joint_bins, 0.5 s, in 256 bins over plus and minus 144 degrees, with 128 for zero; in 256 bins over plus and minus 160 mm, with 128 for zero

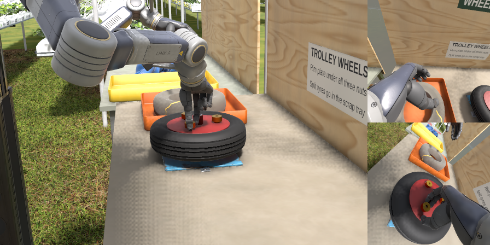R joints 59 62 -103 98 83 -52 -41, 422 -117 111, 1 0 -100, 25 97 0, 33, tips 15 21 124, 24 73 125, 5 65 123, -10 40 63, -22 39 57. L joints 82 22 -45 107 61 -82 10, 461 309 242, 23 -64 -73, -96 -27 -6, 65, tips 15 -7 124, 21 -87 125, 4 -87 126, -13 -87 122, -28 -89 109. Torso joints 716. Base. Camera 291 -1253 457, 9 95 -29, 99 -11 -3

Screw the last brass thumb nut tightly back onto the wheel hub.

108 132 135 106 145 99 76 98 128 128 128 128 128 128 128 128 128 128 128 129 128 128 129 128 128 128 128 128 128 128 172 128 128 128 128 128 128 128 128 128 128 128 128 128 128 128 128 128 128 128
